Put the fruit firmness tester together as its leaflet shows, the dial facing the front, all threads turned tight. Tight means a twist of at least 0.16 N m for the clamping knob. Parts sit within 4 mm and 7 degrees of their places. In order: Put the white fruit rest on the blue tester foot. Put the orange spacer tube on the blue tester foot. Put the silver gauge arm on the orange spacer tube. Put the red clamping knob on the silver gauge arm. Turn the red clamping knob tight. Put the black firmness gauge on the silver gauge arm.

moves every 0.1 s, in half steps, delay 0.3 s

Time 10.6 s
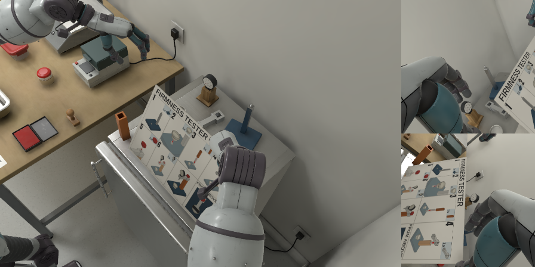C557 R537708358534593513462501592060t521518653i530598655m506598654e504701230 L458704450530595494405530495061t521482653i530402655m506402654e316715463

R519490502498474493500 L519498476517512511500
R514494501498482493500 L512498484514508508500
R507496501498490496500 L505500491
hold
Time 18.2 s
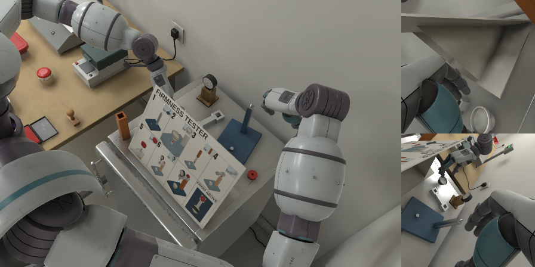C557 R577705396535590524430508571060t521518653i530598655m506598654e550700272 L491769454536592512468500595076t521490653i530394655m506394654e362686496

Le521452506
Le523452505
Le524452503
Le524452503
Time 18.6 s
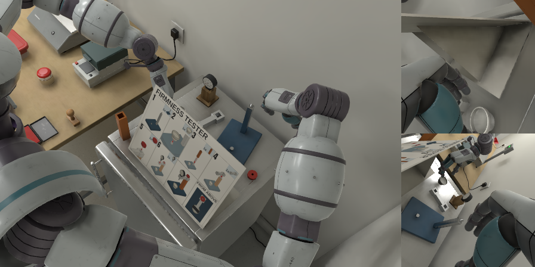C557 R577705396535590524430508571060t521518653i530598655m506598654e550700272 L491770454536592512468500595076t521490653i530394655m506394654e366676498

Le523458502
hold
hold
hold
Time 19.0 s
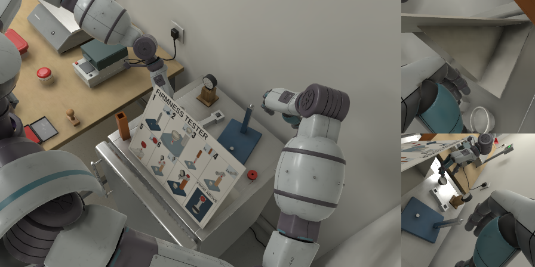C557 R577705396535590524430508571060t521518653i530598655m506598654e550700272 L491769454537592512468500595076t521490653i530394655m506394654e371667499

hold
hold
L504512501t500498500i500501500m500502500
L509524505t501496500m500501500
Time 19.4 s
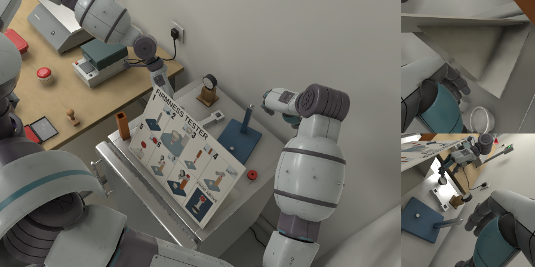C557 R577705396535590524430508571060t521518653i530598655m506598654e550700272 L491769454536592512468500595076t521490653i530394655m506394654e372664499

L512534505501502499500t501492500i500504500m500502500
L514534508t500499500i500502500e518520498
L512534505e518518498
L512528505t500499500i500501500m500501500e515516498
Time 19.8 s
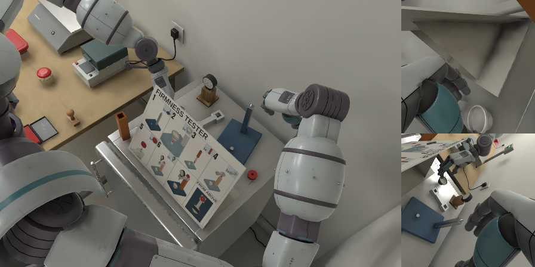C557 R577705396535590524430508571060t521518653i530598655m506598654e550700272 L492773455536593512469500595072t521487653i530395655m506395654e373666499

L510526501t500495500i500505500m500505500e513518498
L509522502t500491500i500508500m500508500e511514500
L506512503t500489500i500510500m500510500
Lt500490500i500511500m500511500
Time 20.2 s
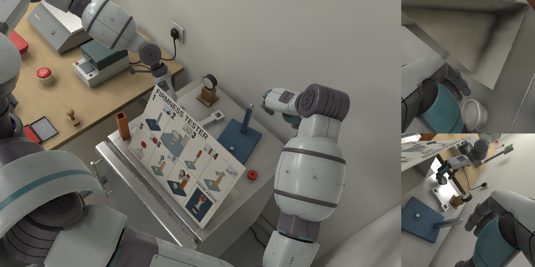C557 R577705396535590524430508571060t521518653i530598655m506598654e550700272 L494779456537592512469500595068t522485653i530397655m506396654e377670498

L500498500t500498500i500505500m500506500
Li500501500m500500499
Lt500491499i500504499m500500499
Lt501484497i500508498m500502499
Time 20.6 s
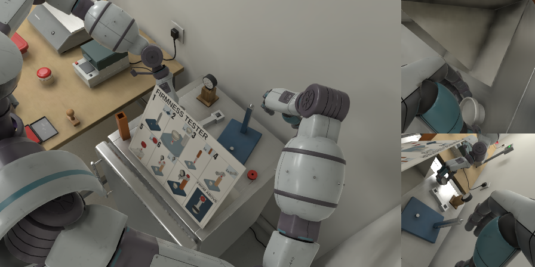C557 R577705396535590524430508571060t521518653i530598655m506598654e550700272 L496781456537592512469500595051t522478653i530407655m506406655e379672498

Lt501484497i500509498m500504499
Lt501483497i500511498m500507499
R497500500t500502500i500498500m500499500 L500498500i500512498
R483500504 L500482500
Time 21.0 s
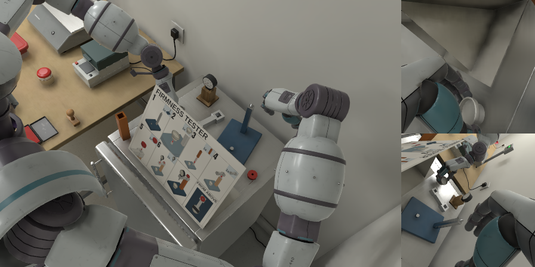C557 R577705396535590524430508571060t521518653i530598655m506598654e550700272 L495781456537592512469500595050t522476653i530407655m506405654e379672498

R461500507500502500500t501510499i500493499m500497499 L504466496
R433502511500502503500t500502500i500498500m500498500 L523452481500502500500
R411502516500504503500t500506500i500496500m500498500 L544452461500504500500e547468497
R399502518500504503500t500497501i500502501 L564458442500506500500e575468493
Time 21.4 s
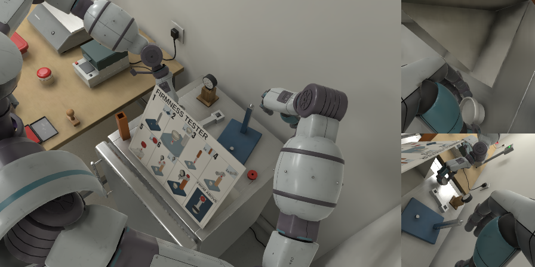C557 R575705397535590524430508571057t521520653i530597655m506597654e550700272 L495779456537592512469500595049t522476653i530408655m506406654e378671498

R395502520500504503500 L576464432500506500500e590472488
R392506520499504504500i500502500 L578472427499508501500e594482483
R390504521500504506500t500498500 L581472430500508500500e593484479
R389500520 L581472433501508499500e591486475
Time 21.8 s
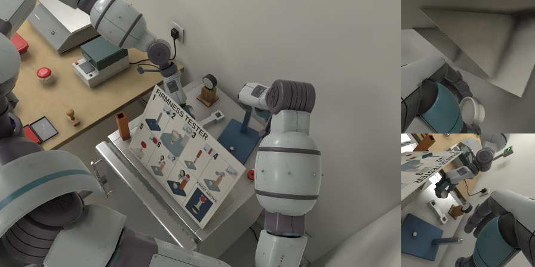C557 R556705400535591523432507573051t522523653i530594655m506595654e549701272 L505770448538592511472500596049t522476653i530408655m506406654e386665498

R389502520499502504500 L578476430500508500500e592492471
R389504520499504504500 L582478432500510500500e591498467
R390504521500504506500 L585484431501512499500e591506464
R390512521502504504500 L587496436501512499500e589520460
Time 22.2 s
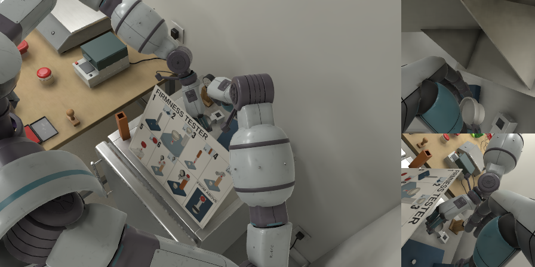C557 R534706405533592522434506575054t522521654i530595655m506595654e550704277 L522765433538592509477500597049t522476653i530408655m506406654e406662493

R392516520502504504500 L582504440500514500500e583530457
R392518520500504506500 L567510453499512499500e565530462
R393524521499504504500 L545520468500508497500e546530471
R393532521499504504500 L522528485
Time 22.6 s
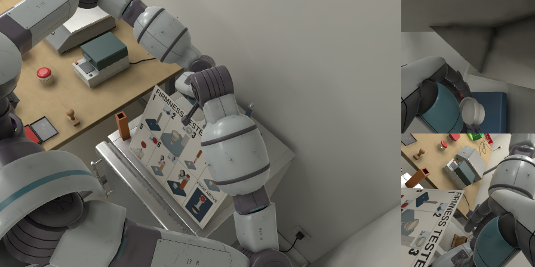C557 R511707409532593520437505577054t522521654i530595655m506595654e550708288 L539763419538592506486499599049t522476653i530408655m506406654e424663485

R393536521502504504500 L508524497
R397542520500504506500 L500514503
R402548518499506504500
R404552518499506504500
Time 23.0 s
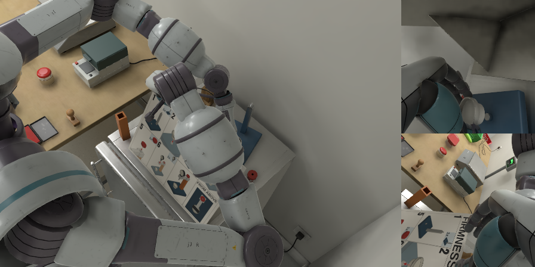C557 R489713413530594519440504580054t522521654i530595655m506595654e548714303 L548767413538592504491499600049t522476653i530408655m506406654e435669479

R407558518502504504500
R407562518502504504500
R409562516502506504500
R409562519499506504500
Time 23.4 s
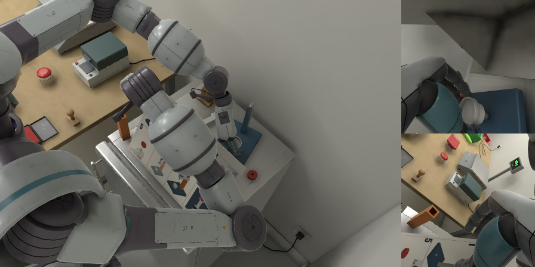C557 R469723417528594517443503582054t522521654i530595655m506595654e541724317 L547768414539592504491499600049t522476653i530408655m506406654e435671479

R413562518499504504500
R427564517500504503500
R448564515
R476556511501502501500
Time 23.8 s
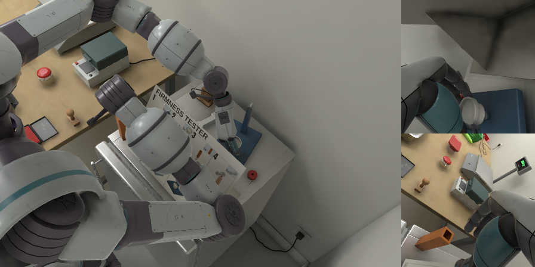C557 R450736421526595515446501584054t522521654i530595655m506595654e530736328 L547768414539592504491499600049t522476653i530408655m506406654e435671479

R499542507
R509524502
hold
hold
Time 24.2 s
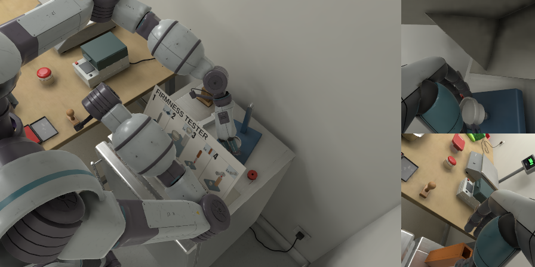C557 R441748424526596515448501586054t522521654i530595655m506595654e521744331 L547768414539592504491499600049t522476653i530408655m506406654e435671479

hold
hold
Re520478505
Re540452513
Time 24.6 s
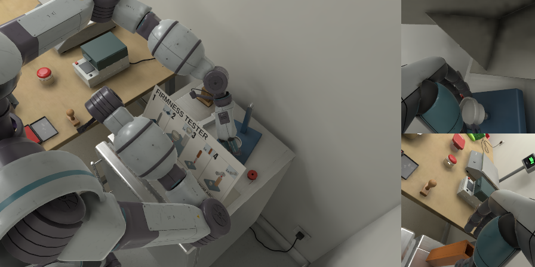C557 R442750424525596515448500585054t522521654i530595655m506595654e521745328 L547768414539592504491499600049t522476653i530408655m506406654e435671479

R501500501e550436516 L500500500
Re550434516
Re547434519
Re545434519
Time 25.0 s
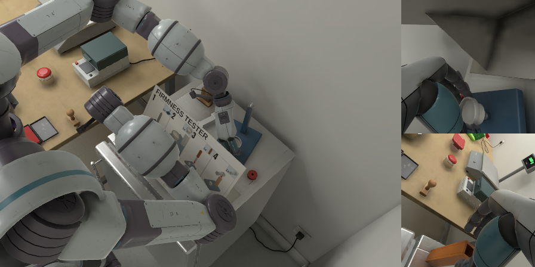C557 R442750424526595515448500585054t522521654i530595655m506595654e525741330 L547768414539592504491499600049t522476653i530408655m506406654e435671479

R500498500e540432518
Re538430518
Re536428520
Re532428521
